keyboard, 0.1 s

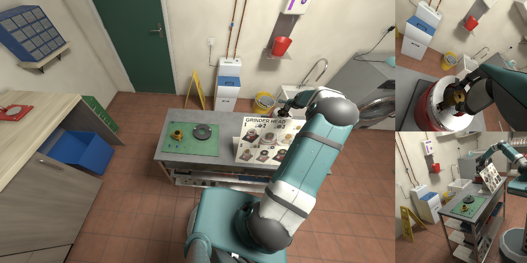R 567 643 598, 0 100 0, 54 0 84, 9, tips 2 30 123, 21 64 125, 7 44 70. Base. Camera 796, 0 82 57, 100 0 0

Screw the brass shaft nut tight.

> x8 thumb -2 0 0
